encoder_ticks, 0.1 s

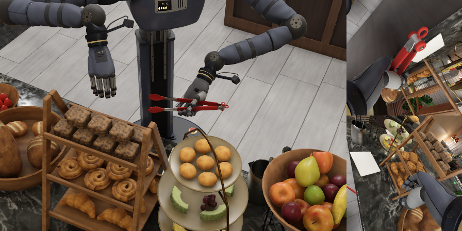R joints 99 78 -84 130 -110 79 -123, 460 -300 299, 0 1 -100, 100 -5 0, 26, tips 15 26 124, 21 67 125, 4 68 125, -13 68 122, -28 70 109. L joints 66 35 -107 121 -11 -42 -90, 478 -46 148, 69 -69 20, -6 21 97, 0, tips 15 -45 122, 21 -54 125, 4 -53 124, -12 -67 122, -28 -57 109. Torso joints 783. Camera 1524 -438 1249, -67 22 -71, 30 95 1
3175,2936,1090,3532,799,2943,649,26,15,26,124,21,67,125,4,68,125,-13,68,122,-28,70,109,2796,2449,836,3422,1917,1566,1023,0,15,-45,122,21,-54,125,4,-53,124,-12,-67,122,-28,-57,109,783

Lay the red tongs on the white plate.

3154,2882,1078,3527,750,2957,732,26,15,27,124,21,68,125,4,68,125,-13,68,122,-27,70,109,2817,2428,842,3371,1947,1603,1024,0,15,-41,123,21,-53,125,4,-54,125,-12,-66,122,-27,-58,109,783
